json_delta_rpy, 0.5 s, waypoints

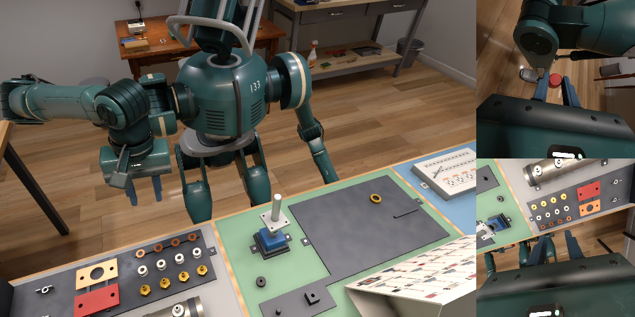R 402 -286 1098, -1 -5 -100, -7 -100 5, 36. L 127 277 476, -38 -74 -55, -83 0 56, 25. Base. Camera 812 -243 1539, -69 25 -68, 34 94 0

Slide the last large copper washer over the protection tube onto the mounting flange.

{"left": {"position": {"x": -11.2, "y": 1.8, "z": 18.2}, "grip": 0.17}, "base": {"forward": -0.1, "left": 0.0, "turn_left": 0.0}}
